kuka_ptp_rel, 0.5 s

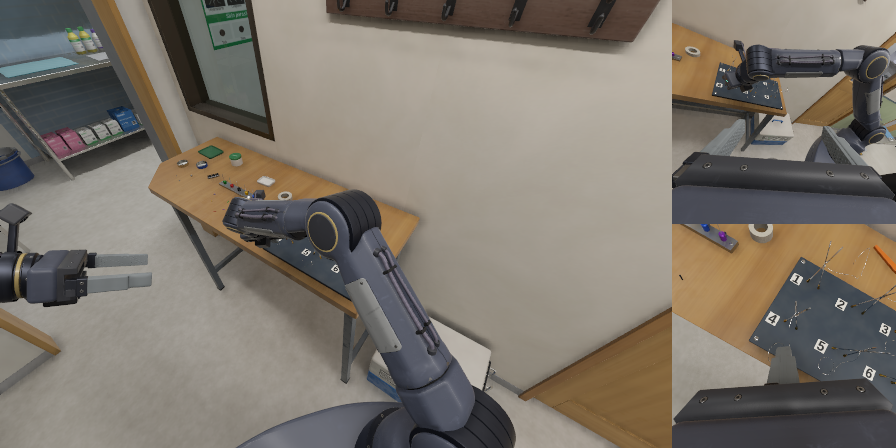R joints -29 66 0 61 -52 58 69, 645 16 942, 42 -25 -87, -27 -95 14, 0. L joints 26 5 0 100 43 85 96, 404 231 1181, 20 -87 -45, -80 -41 44, 110. Torso joints 541. Camera 52 -19 1558, 69 -19 -70, -26 -97 0

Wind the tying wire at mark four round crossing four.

R: PTP_REL {A1 9.53, A2 -7.94, A3 -1.71, A4 8.39, A5 1.32, A6 -10.46, A7 0.32}
L: PTP_REL {A1 0.05, A2 0.09, A3 -0.04, A4 -0.09, A5 0.01, A6 0.08, A7 -0.05}
